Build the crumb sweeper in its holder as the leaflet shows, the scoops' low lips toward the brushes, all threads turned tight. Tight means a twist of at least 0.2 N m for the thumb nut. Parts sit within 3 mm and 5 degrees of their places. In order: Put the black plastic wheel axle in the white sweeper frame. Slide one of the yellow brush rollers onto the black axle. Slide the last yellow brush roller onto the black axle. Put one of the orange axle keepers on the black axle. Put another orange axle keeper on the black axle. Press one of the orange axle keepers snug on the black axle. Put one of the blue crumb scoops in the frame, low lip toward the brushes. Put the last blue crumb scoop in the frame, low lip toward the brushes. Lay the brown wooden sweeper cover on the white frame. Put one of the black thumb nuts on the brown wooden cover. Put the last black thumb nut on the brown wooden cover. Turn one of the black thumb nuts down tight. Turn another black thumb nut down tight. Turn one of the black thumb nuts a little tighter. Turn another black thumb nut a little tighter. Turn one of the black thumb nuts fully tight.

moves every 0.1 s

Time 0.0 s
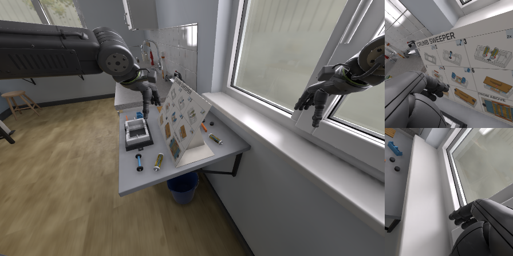C535 R583544338500600500517500599080t513490603i518589604m503590605r489590602l476588586e612507246 L467548352500600500483500401081t513510603i518411604m503410605r489410602l476412586e406503278 E511535

R500499499 L500499499
R496495496
R490488492
R481478486
R473469480
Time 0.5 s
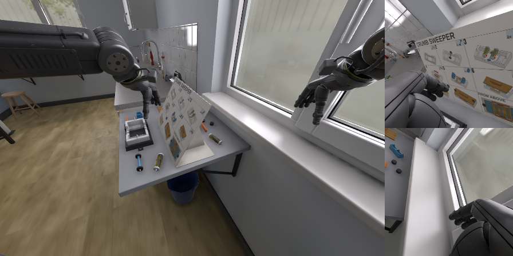C535 R579540335500600500517500599080t513490603i518589604m503590605r489590602l476588586e611505245 L467548352500600500483500401081t513510603i518411604m503410605r489410602l476412586e406503278 E511535

R465463476
R461460472
R460463472
R461470473
R468483478
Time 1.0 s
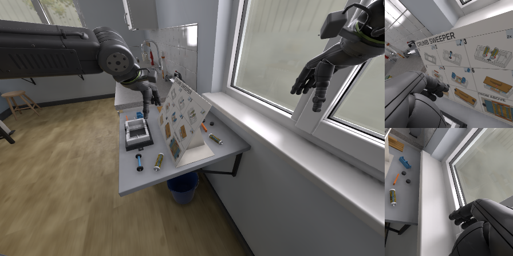C535 R564526324500600500517500599080t513490603i518589604m503590605r489590602l476588586e605497241 L467548352500600500483500401081t513510603i518411604m503410605r489410602l476412586e406503278 E511535

R478497484
R488505490 L500500499
hold
hold
hold
hold
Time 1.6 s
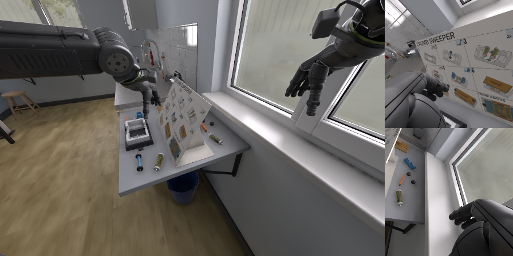C535 R560527321500600500517500599080t513490603i518589604m503590605r489590602l476588586e603495239 L467548352500600500483500401081t513510603i518411604m503410605r489410602l476412586e406504278 E511535

hold
hold
hold
R500499498
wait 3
L500499499
R500497499e502499503 L500496499e501497501
R500492499e502494503 L500491499e501492501
R500485499e501487502 L500485499e500486501
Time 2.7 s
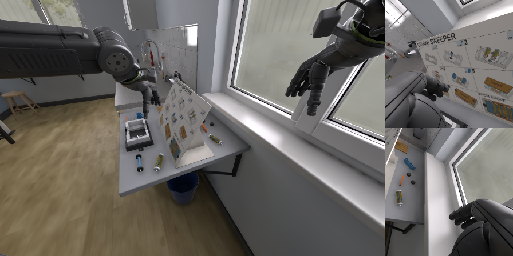C535 R560526321500600500517500599080t513490603i518589604m503590605r489590602l476588586e603496239 L467548352500600500483500401081t513510603i518411604m503410605r489410602l476412586e406504278 E511535

R500479498e500480501 L500479498e500479501
R500473498e499475501 L500473498e501475500
R500467498e498472501 L500467498e501472500
R500467499e498471501 L500467499e502472500
R500469499e499472501 L500469499e501472501
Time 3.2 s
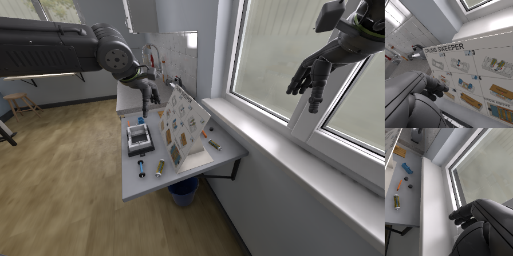C535 R560525321500600500517500599080t513490603i518589604m503590605r489590602l476588586e603497239 L467547352500600500483500401081t513510603i518411604m503410605r489410602l476412586e406504278 E511535

R500472499e500472501 L500472499e501472501
R500472499e500472501 L500472499e501472501
R500472499e500472501 L500472499e501472501
R500471498e500472501 L500471498e501472501
R500471498e500472501 L500470498e501472501
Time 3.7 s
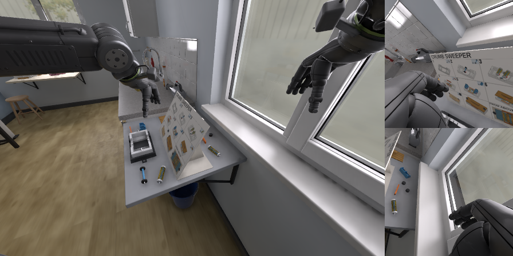C535 R560525321500600500517500599080t513490603i518589604m503590605r489590602l476588586e603497239 L467547352500600500483500401081t513510603i518411604m503410605r489410602l476412586e406504278 E511535

R500472498e500472501 L500472498e500472501
R500472499e500472501 L500472499e501472501
R500471499e499472501 L500472499e501472501
R500471499e499472501 L500471499e501472501
R500471499e500472501 L500471499e501472501
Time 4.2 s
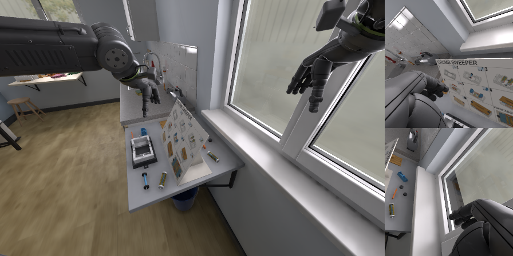C535 R560525321500600500517500599080t513490603i518589604m503590605r489590602l476588586e603496239 L467547352500600500483500401081t513510603i518411604m503410605r489410602l476412586e406504278 E511535

R500472498e500472501 L500472499e500472501
R500472498e500472501 L500472498e500472501
R500473498e500472501 L500472498e500472501
R500471499e500472501 L500471498e501472501
R500471499e500472501 L500471499e501472501
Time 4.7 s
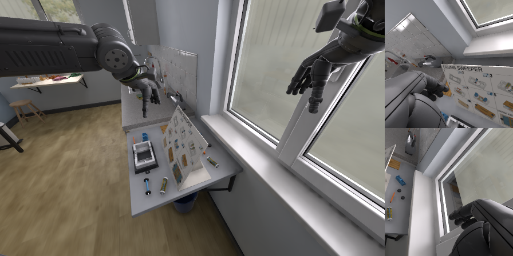C535 R560525321500600500517500599080t513490603i518589604m503590605r489590602l476588586e603497239 L467547352500600500483500401081t513510603i518411604m503410605r489410602l476412586e406504278 E511535

R500472499e500473501 L500472499e501472501
R500477499e501474501 L500476499e500474502
R500482498e502477501 L500482499e500477502
R500488498 L500488499
L500494499
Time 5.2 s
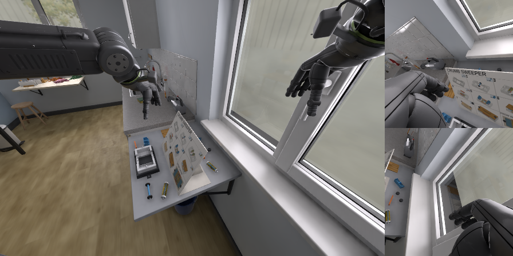C535 R560527321500600500517500599080t513490603i518589604m503590605r489590602l476588586e603496239 L467548352500600500483500401081t513510603i518411604m503410605r489410602l476412586e406504278 E511535

R500498499
hold
hold
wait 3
Li501500500r500507501l500501501
Lm501500500r500532497l501517506
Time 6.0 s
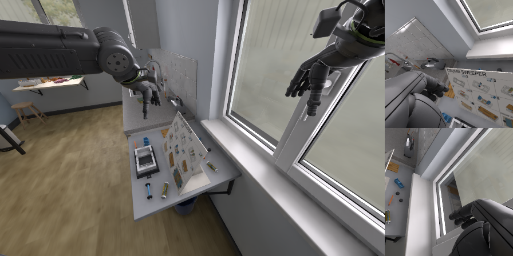C535 R560526321500600500517500599080t513490603i518589604m503590605r489590602l476588586e603496239 L467548352500600500483500401081t513510603i518411604m503410605r489411602l476412586e406503278 E511535

Li502500500m502500500r501553476l505544499
Lr502548460l506553476
Lr502526458l504537460
Lr500506475l501514465
Lr500500490
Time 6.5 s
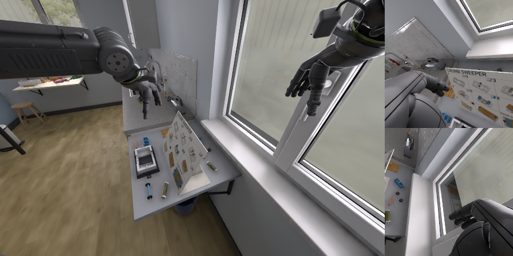C535 R560526321500600500517500599080t513490603i518589604m503590605r489590602l476588586e603496239 L467548352500600500483500401081t513511603i520411604m505410605r491467559l482468555e406503278 E511535

Lr500499496l501500496
L498501499r501500498l501500498
L489507502
L473521507499500499500
L454540511498499498500
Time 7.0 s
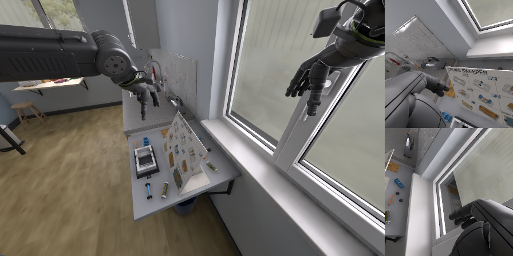C535 R560527321500600500517500599080t513490603i518589604m503590605r489590602l476588586e603496239 L463551353500600500483500401081t513511603i520411604m505410605r492467556l482468550e404505278 E511535

L436563511496500497500
R498499499 L425587505495501497500
L421608494494503497500
L424619481496508499500e453578474
L437622469499515502500e460581467
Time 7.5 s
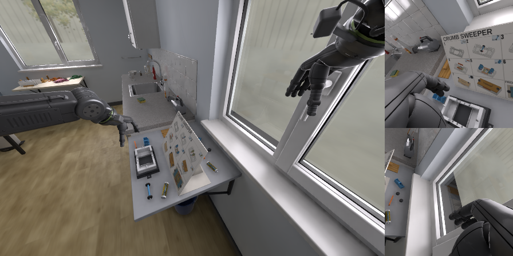C535 R560526321500600500517500599080t513490603i518589604m503590605r489590602l476588586e604496239 L435586354505600493480494402081t513511603i520411604m505410605r492467556l482468550e385530272 E511535

L458618461502522504500e470581465
L483609457505526503500
L503594458506525502500e491570472
L516572464505522501500
L519548473504516500500
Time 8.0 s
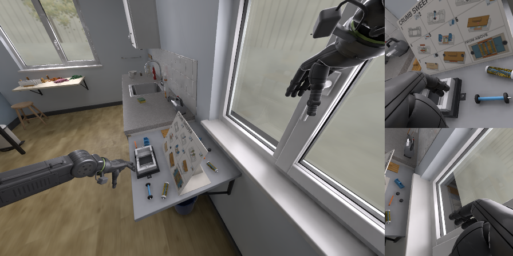C535 R560526321500600500517500599080t513490603i518589604m503590605r489590602l476588586e604496240 L426629339500600498450498413081t513511603i520411604m505410605r492467556l482468550e377561260 E511535

L514526484
hold
hold
hold
hold
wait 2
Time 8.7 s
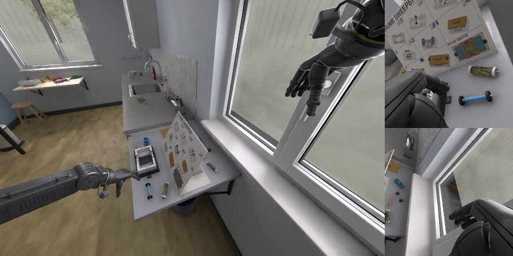C535 R560527321500600500517500599080t513490603i518589604m503590605r489590602l476588586e604496240 L429636335500600500444500417081t513511603i520411604m505410605r492467556l482468550e378567258 E511535

L500498498
hold
L501498497
L501498498
hold
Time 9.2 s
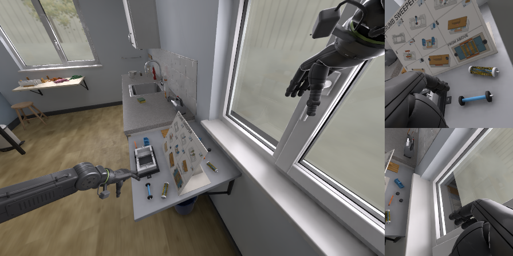C535 R560527321500600500517500599080t513490603i518589604m503590605r489590602l476588586e604496240 L430636335500600500444500417081t513511603i520411604m505410605r492467556l482468550e377565258 E511535

L500499499500501500500
hold
L501500499t500496501i500507501m500504500
L503501502501504500500t500491501i500512501m500509500
L507505505501508500500t500489501i500514501m500512500
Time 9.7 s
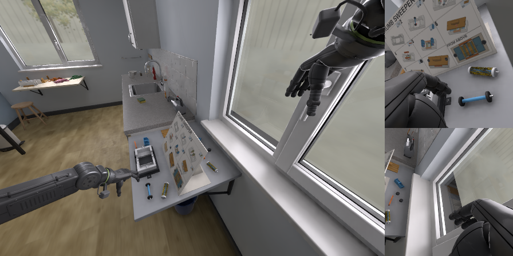C535 R560527321500600500517500599080t513490603i518589604m503590605r489590602l476588586e604496240 L430636336500600500441500419074t513505604i520420605m505416605r492467556l482468550e378567258 E511535

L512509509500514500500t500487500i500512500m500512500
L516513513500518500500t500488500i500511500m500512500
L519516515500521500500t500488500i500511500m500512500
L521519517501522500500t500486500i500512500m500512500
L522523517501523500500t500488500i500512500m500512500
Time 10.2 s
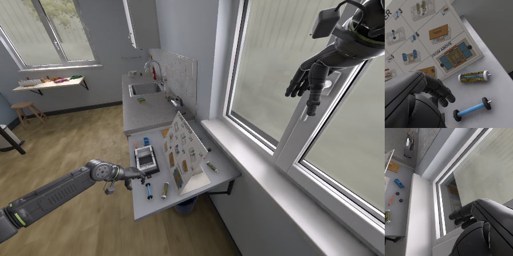C535 R560527321500600500517500599080t513490603i518589604m503590605r489590602l476588586e604496239 L436643342500600500422500437038t513486605i520438606m505435605r492467556l482468550e384584262 E511535

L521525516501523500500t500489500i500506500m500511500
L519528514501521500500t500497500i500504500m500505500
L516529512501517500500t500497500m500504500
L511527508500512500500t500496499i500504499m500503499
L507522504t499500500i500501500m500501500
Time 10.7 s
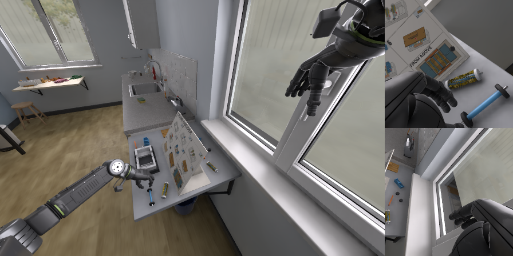C535 R560527321500600500517500599080t513490603i518589604m503590605r489590602l476588586e603496239 L442654347500600500409500459021t513478604i520445605m505444605r492467556l482468550e395597271 E511535

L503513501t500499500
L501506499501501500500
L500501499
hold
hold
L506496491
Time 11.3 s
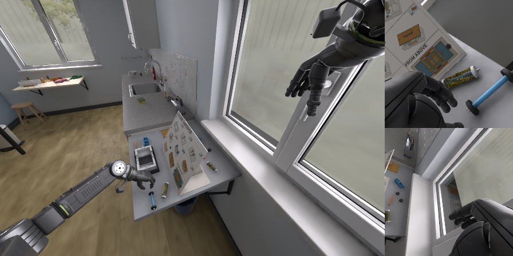C535 R560526321500600500517500599080t513490603i518589604m503590605r489590602l476588586e604496239 L443657348500600500408500460022t513478604i520444606m505443605r492467556l482468550e397599272 E511535

L511494482
L517493472
L520494467500499500500
L518500470
L513505478
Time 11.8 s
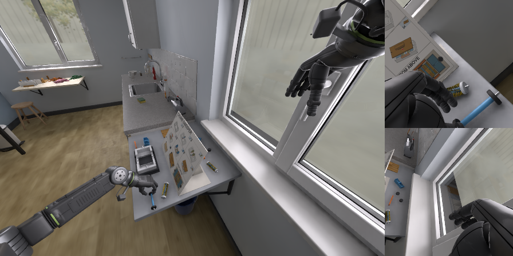C535 R560526321500600500517500599080t513490603i518589604m503590605r489590602l476588586e603496239 L449655338500600501409500459022t513478604i520444606m505443605r492467556l482468550e393597267 E511535

L508506487
hold
hold
hold
L500499499
hold
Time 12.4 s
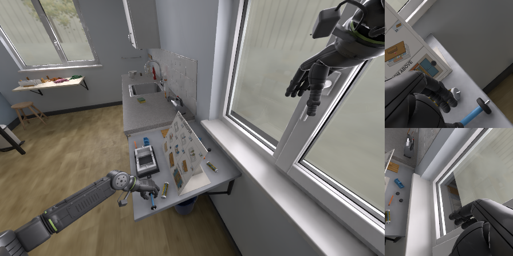C535 R560527321500600500517500599080t513490603i518589604m503590605r489590602l476588586e603496239 L451657335500600500409500459022t513478604i520444606m505443605r492467556l482468550e393598265 E511535

L500503499
L500509499
L500515499
L500517499
L500516499
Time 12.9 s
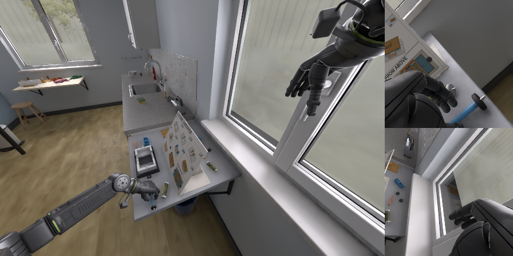C535 R560527321500600500517500599080t513490603i518589604m503590605r489590602l476588586e603496239 L451662335500600500409500459022t513478604i520444606m505443605r492467556l482468550e394599265 E511535

L500512499
L501508499
hold
hold
L500499499
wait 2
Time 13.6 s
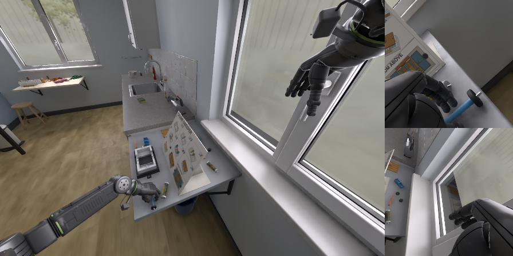C535 R560527321500600500517500599080t513490603i518589604m503590605r489590602l476588586e603496239 L451664336500600500409500459022t513478604i520444606m505443605r492467556l482468550e395601265 E511535

Lt500495500i500506500m500505500
hold
Li500506500m500505500
Lt500496500i500507500m500505500
Lt500496500i500506500m500505500
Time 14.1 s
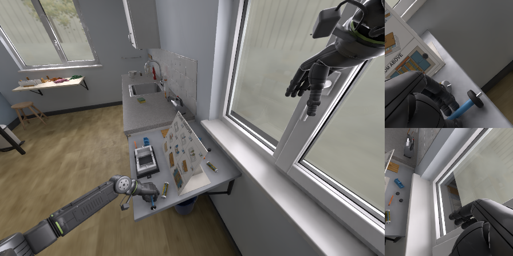C535 R560527321500600500517500599080t513490603i518589604m503590605r489590602l476588586e603496239 L451664336500600500409500459009t513472605i520452606m505450606r492467556l482468550e395601265 E511535

Lt500496500i500507500m500505500
Lt500500499i500502499m500506500
Lt500498500i500503499m500502500
Lt501493498i499505498m500502498r500499499
Lt501487496i499506498m500502497r500500498l500500498
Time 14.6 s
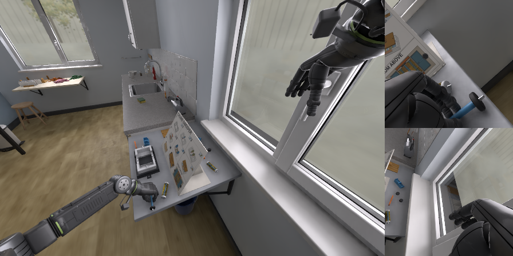C535 R560527321500600500517500599080t513490603i518589604m503590605r489590602l476588586e603496239 L451664336500600500409500459006t513472605i521455606m505453605r492466555l482468550e395601265 E511535

Lt502484495i498507497m500504497r500500497
Lt502486495l501500498
L500497499t502487496m499506498r500500498l501500498
L500494499i498508498r500500498
L500486499r500500498l500500498
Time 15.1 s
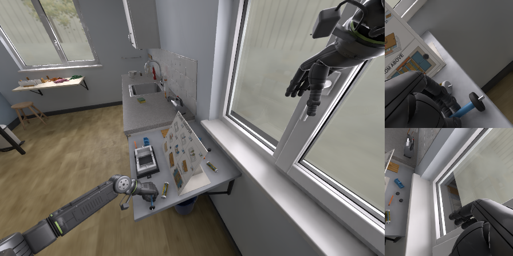C535 R560527321500600500517500599080t513490603i518589604m503590605r489590602l476588586e603496239 L451663336500600500409500459005t512471604i521455606m505453605r492467552l483468547e395601265 E511535

L500477499
L500467499i497508497m500506497r500500498l500500498
L500458499
L501454499i498507497r499500498l500499498
L501456499
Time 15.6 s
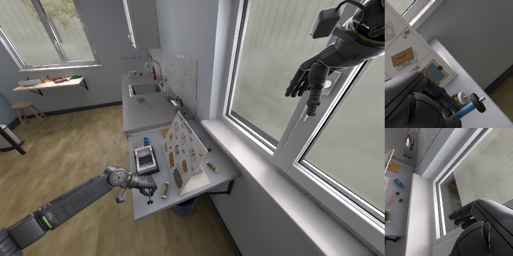C535 R560527321500600500517500599080t513490603i518589604m503590605r489590602l476588586e604496239 L451649336500600501409500459004t512471605i520455606m506453605r492467549l482467544e391595265 E511535

L501463499
L500472498499500500500t503487496r500499499l500499499
L500481498
hold
hold
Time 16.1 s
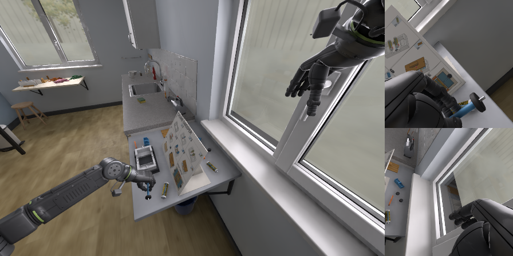C535 R560527321500600500517500599080t513490603i518589604m503590605r489590602l476588586e603496239 L451639335500600500409500459004t513471605i521455606m506453605r492466548l482466543e388590266 E511535

Lr500499499l500499499
hold
hold
hold
hold
L501500499r500499500
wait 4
L500499499 B503504500
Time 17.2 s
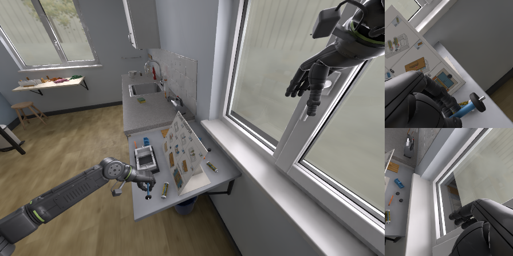C535 R560527321500600500517500599080t513490603i518589604m503590605r489590602l476588586e603496239 L451640335500600500409500459004t513471605i521455606m506453605r492464547l482465542e388590267 E511535

B509511500
B516519500
B522527501
B528534501
B533540501
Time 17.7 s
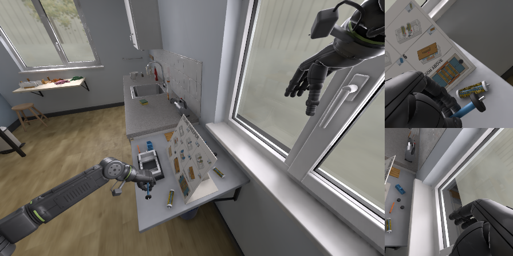C535 R560527321500600500517500599080t513490603i518589604m503590605r489590602l476588586e604496238 L451639336500600500409500459004t513471605i521455606m506453605r492464547l482465542e390590265 E511535

B537545501
B541549501
B543552501
B544554501
B544554501
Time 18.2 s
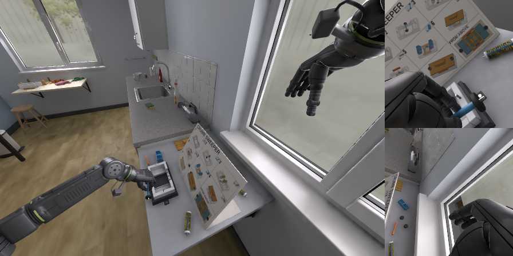C535 R560527321500600500517500599080t513490603i518589604m503590605r489590602l476588586e606496237 L451640336500600500409500459004t513471605i521455606m506453605r492464547l482465542e391590264 E511535

B544553501
B542551501
B539548501
B535543501
B531537501
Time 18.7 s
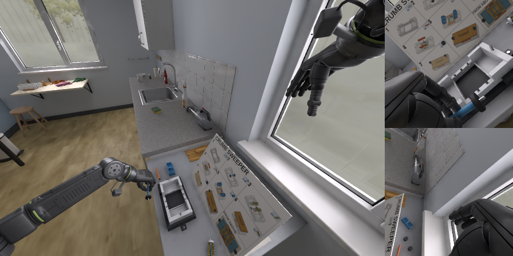C535 R560526321500600500517500599080t513490603i518589604m503590605r489590602l476588586e606496236 L451640335500600500409500459004t513471605i521455606m506453605r492464547l482465542e391590264 E511535

B526531501
B520524501
B513516500
B506508500
Lt504486495
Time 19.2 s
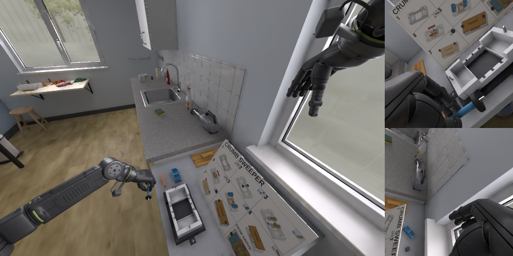C535 R560526320500600500517500599080t513490603i518589604m503590605r489590602l476588586e605496238 L451640335500600500409500459004t513471605i521455606m506453605r492464547l482465542e389590265 E511535

hold
hold
hold
hold
hold
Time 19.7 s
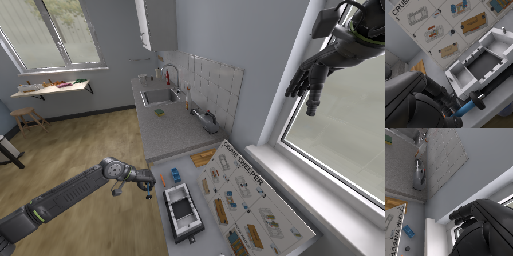C535 R560527321500600500517500599080t513490603i518589604m503590605r489590602l476588586e603496239 L451640335500600500409500459004t514471604i521454606m506453605r492464547l482465542e388590266 E511535

hold
hold
Lt502487496i497509497m499505498
hold
hold
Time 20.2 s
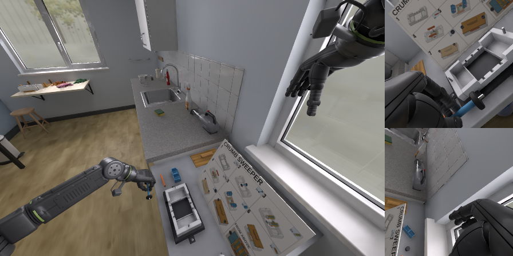C535 R560527321500600500517500599080t513490603i518589604m503590605r489590602l476588586e603496240 L451640336500600500409500459004t513471605i520454606m505454605r492464547l482465542e388590267 E511535

L505500498500505500500
L511501496500511500500
L518502493501520500500
L524503492501526500500
L528504491501531500500
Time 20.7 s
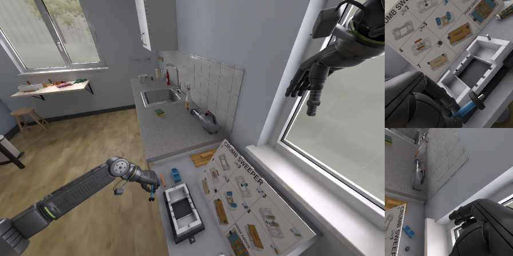C535 R560526321500600500517500599080t513490603i518589604m503590605r489590602l476588586e603496240 L457641334500600500402500481004t513471605i520455606m505454605r492464547l482465542e391593270 E511535

L530504491500533500500e523512526
L531505491500534500500e522505530
L532505491501534500500e522499533
L531506490501534500500t501487496m500504498e523496534
L531507490501534499500e525495534
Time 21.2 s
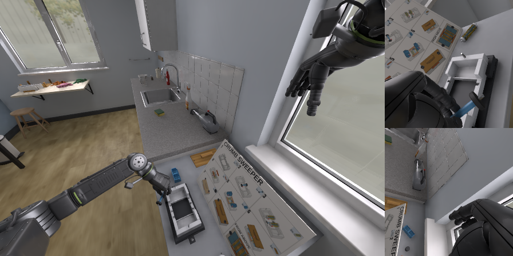C535 R560527321500600500517500599080t513490603i518589604m503590605r489590602l476588586e603496239 L469643331500600501404500529004t513471605i520455606m505454605r492464547l482465542e400595281 E511535

L531508490500534499500e527494534
L531509490500534499500e530493534
L531511490500534500500e533493534
L530513490501534500500e536492533
L528515491501531500500e536492530
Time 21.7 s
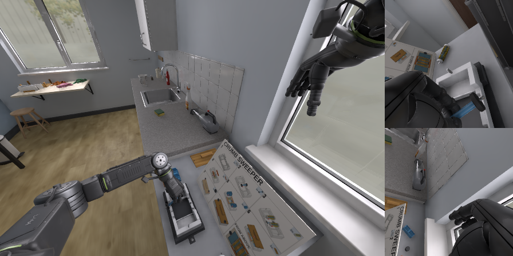C535 R560527321500600500517500599080t513490603i518589604m503590605r489590602l476588586e603496239 L482648327501600501429500570004t512471605i520455606m505453605r492464547l482465542e412593295 E511535

L524516492500528500500e534491526
L518518494500521500500e529492521
L512517496500514500500e522493515
L506512497e513495509
L502506499501503499500
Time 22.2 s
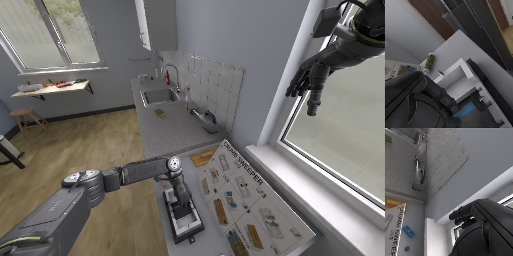C535 R560526321500600500517500599080t513490603i518589604m503590605r489590602l476588586e603496239 L488655325502600500448501586004t512471605i520455606m505453605r492464547l482465542e422589303 E511535

hold
L500500499
hold
hold
L500500499500501501500
L500500499499503503500
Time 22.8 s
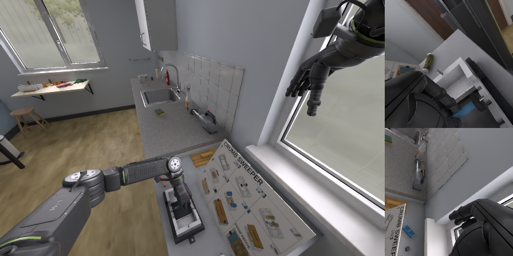C535 R560526321500600500517500599080t513490603i518589604m503590605r489590602l476588586e603496239 L489655325502600501449500586004t512471605i520455606m505453605r492464547l482465542e423589304 E511535

L500501499499504504500e511495507
L500503499
L500505499e507494506
L500506499i499508497e505496504
L500506499e504496504
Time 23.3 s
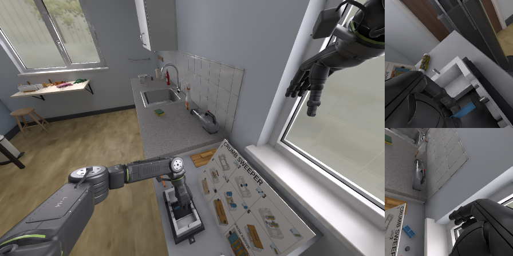C535 R560527321500600500517500599080t513490603i518589604m503590605r489590602l476588586e603496239 L489657325499600500452500588004t512471605i520455606m505453605r492464547l482465542e425588306 E511535

L500506498e504497504
L499506499e505498504
L499506499e504497503
L499506499e505497503
L500506499e506497504
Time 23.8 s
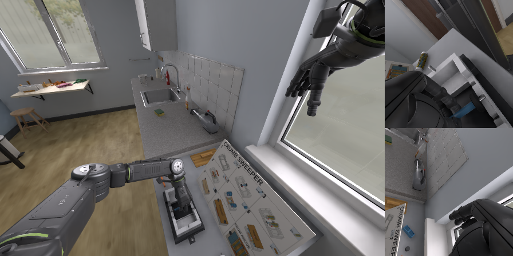C535 R560527321500600500517500599080t513490603i518589604m503590605r489590602l476588586e603496239 L488660325499600500452500588004t512471605i521455606m505453605r492464547l482465542e427586307 E511535

L500505499
hold
hold
hold
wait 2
L499500499
